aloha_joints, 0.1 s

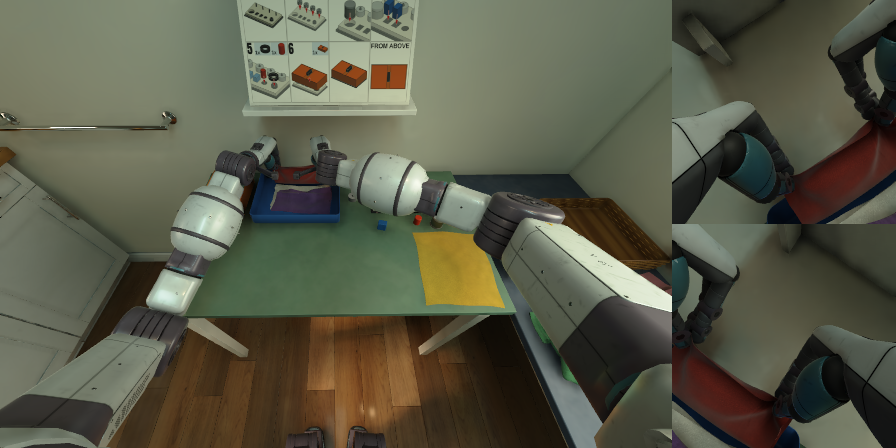R joints 80 21 -81 81 -1 -53 78, 907 63 126, 48 7 -87, 86 12 49, 0, tips 20 42 155, 26 61 154, 6 63 155. L joints 46 22 -18 88 17 -42 13, 906 223 127, 49 -7 -87, -86 12 -49, 0, tips 19 -43 154, 27 -59 153, 6 -58 153. Torso joints 510. Base. Head 0 52. Camera 170 0 693, 61 0 -79, 0 -100 0
[0.811, 0.390, -0.321, 1.533, 0.305, -0.733, 0.219, 0.00, 0.019, -0.043, 0.154, 0.027, -0.059, 0.153, 0.006, -0.058, 0.153, 1.393, 0.361, -1.406, 1.414, -0.010, -0.917, 1.364, 0.00, 0.020, 0.042, 0.155, 0.026, 0.061, 0.154, 0.006, 0.063, 0.155, 0.510, 0.000, 0.000, 0.000, -0.002, 0.909]

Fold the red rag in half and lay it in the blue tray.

[0.807, 0.393, -0.325, 1.539, 0.303, -0.753, 0.219, 0.00, 0.025, -0.074, 0.142, 0.029, -0.044, 0.146, 0.007, -0.052, 0.150, 1.391, 0.362, -1.408, 1.418, 0.009, -0.926, 1.352, 0.00, 0.024, 0.078, 0.142, 0.029, 0.043, 0.147, 0.007, 0.052, 0.150, 0.510, 0.000, 0.000, 0.000, -0.001, 0.908]
